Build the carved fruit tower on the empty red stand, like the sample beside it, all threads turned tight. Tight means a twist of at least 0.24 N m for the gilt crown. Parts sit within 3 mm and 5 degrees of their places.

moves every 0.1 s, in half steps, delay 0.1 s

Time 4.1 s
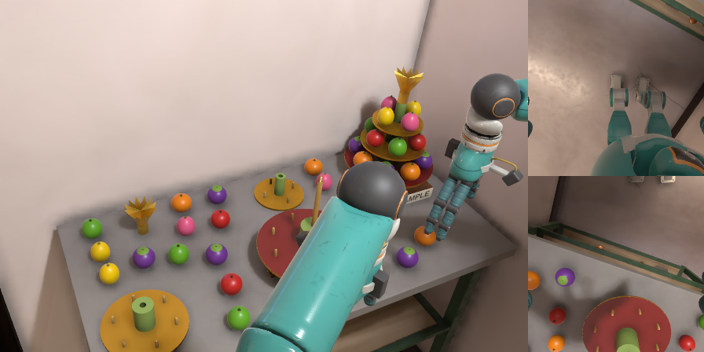C539 R595663434500600499435499424126t500425646i512574647m488574647e670614435 L535654361500600501566499575126t500575645i512426647m488426647e504617295

hold
B505502494
B517506480
B532510464
B543512453
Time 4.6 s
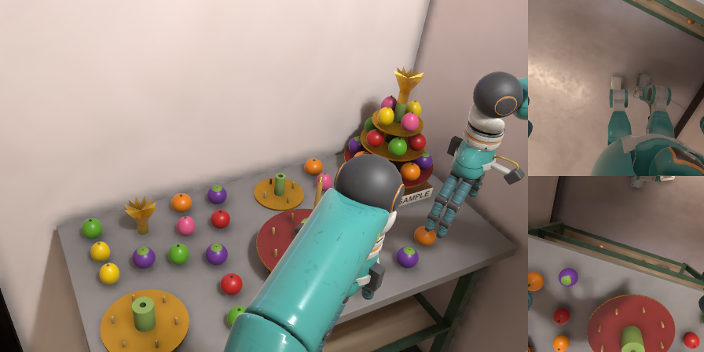C539 R596663436499600499432499427126t500425646i512574647m488574647e669614434 L533653365499600501569500573126t500575645i512426647m488426647e500617300

B546513449
B541512455
B528508469
B512504486
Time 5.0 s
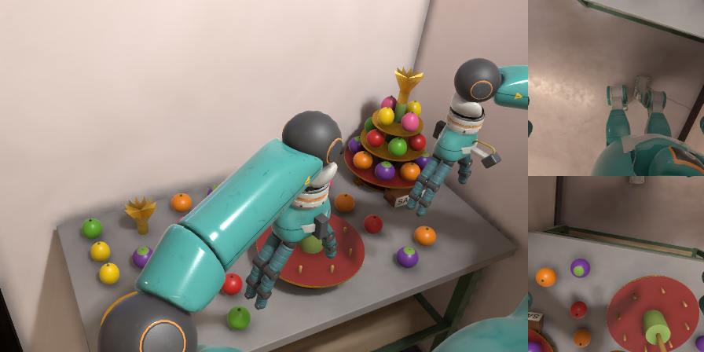C539 R592664449500600499422499437126t500425646i512574647m488574647e667614435 L519654388500600500578499562126t500575645i512426647m488426647e480617326

B509504489
B519510476
B533517460
B542521451
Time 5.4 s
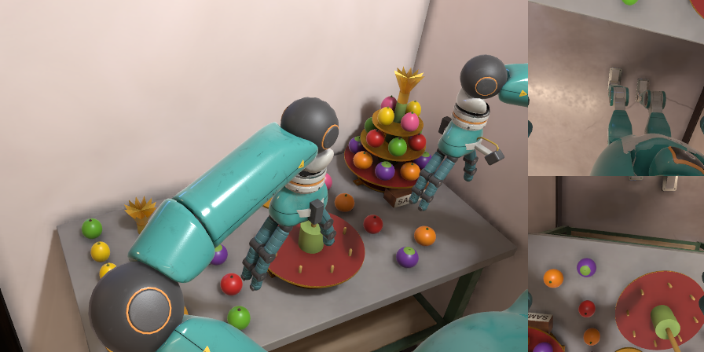C539 R595663451499600500418499442126t500425646i512574647m488574647e666614435 L518653394499600501582500557126t500575645i512426647m488426647e473617337

B544521451
B536517459
B523511473
B509505488
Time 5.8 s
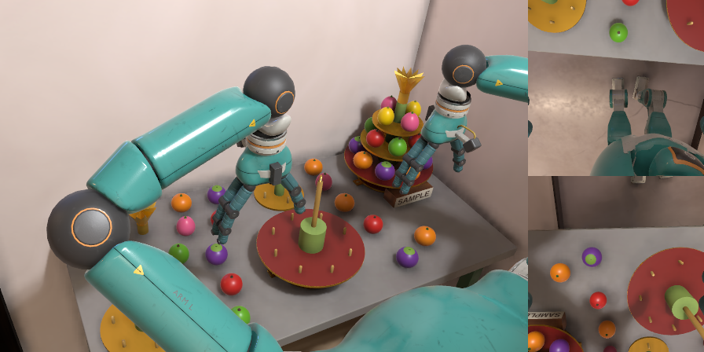C539 R591664461500600499411499454126t500425646i512574647m488574647e661614433 L507654416501600500589499546126t500575645i512426647m488426647e456617364

B507506490
B515513479
B526520465
B533525457
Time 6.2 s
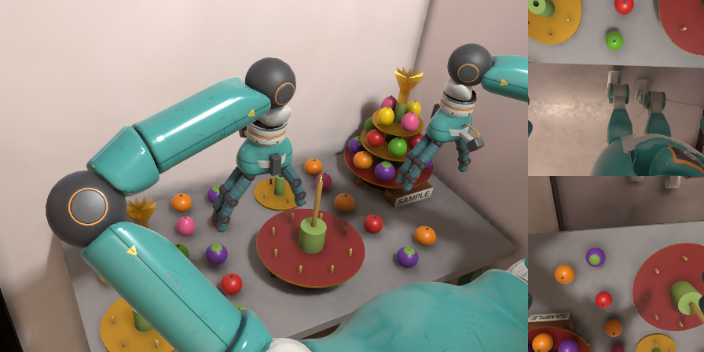C539 R592663461499600500409499459126t500425646i512574647m488574647e659614432 L506653421500600501591500541126t500575645i512426647m488426647e451617373

B534527455
B530524460
B522517471
B512509485
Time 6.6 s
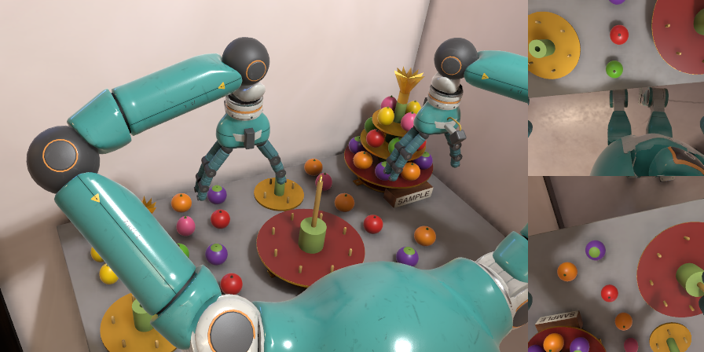C539 R588663468499600499404499471126t500425646i512574647m488574647e653614429 L498654438501600501596499529126t500575645i512426647m488426647e439617397

hold
hold
hold
hold
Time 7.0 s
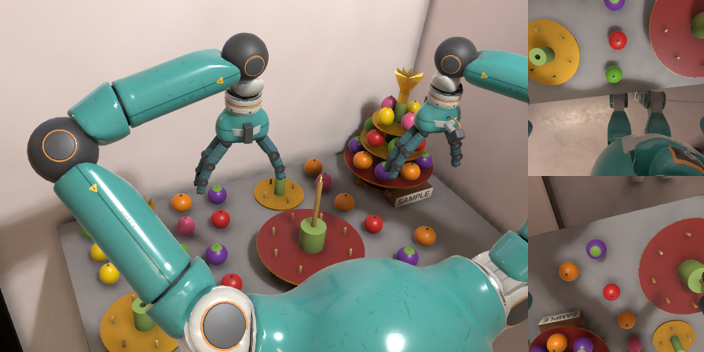C539 R589663468499600500404499472126t500425646i512574647m488574647e651614428 L498654440500600501596499527126t500575645i512426647m488426647e436617402

hold
hold
hold
hold
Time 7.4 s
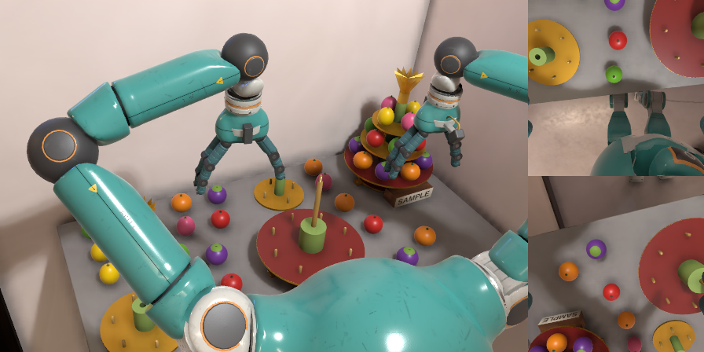C539 R589663468499600499404499472126t500425646i512574647m488574647e651614428 L498654440500600501596499527126t500575645i512426647m488426647e436617402

hold
R504500502
R510500503501498502500
R515502506503494500500e510504493
R522504509503492500500e512502489
